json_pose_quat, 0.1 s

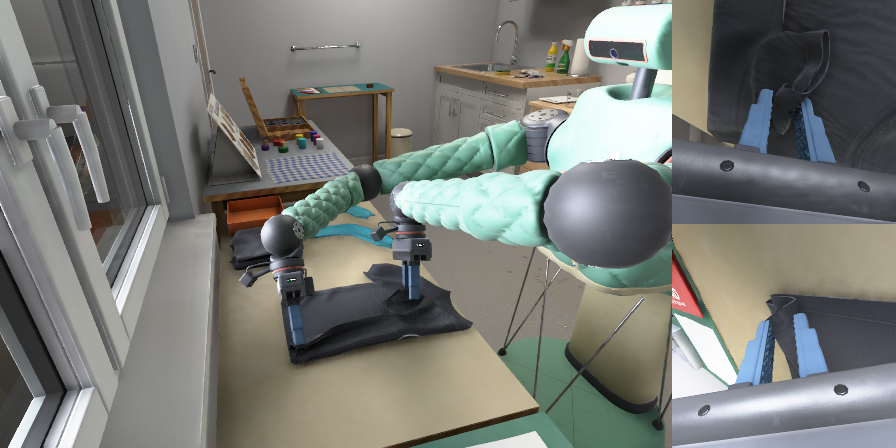R 882 132 33, 1 66 -75, 0 -75 -66, 20. L 616 60 32, 14 47 -87, 0 -88 -48, 22. Base. Camera 936 738 577, -20 -87 -45, -97 24 -4
{"right": {"position": [0.882, 0.132, 0.033], "rotation": [0.356, -0.935, 0.003, -0.003], "gripper": 0.020}, "left": {"position": [0.616, 0.060, 0.032], "rotation": [0.246, -0.967, 0.018, -0.070], "gripper": 0.022}, "base": [0.000, 0.000, 0.000]}

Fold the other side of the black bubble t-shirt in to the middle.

{"right": {"position": [0.882, 0.125, 0.036], "rotation": [0.323, -0.946, 0.002, -0.003]}, "left": {"position": [0.616, 0.052, 0.036], "rotation": [0.227, -0.971, 0.017, -0.069]}}
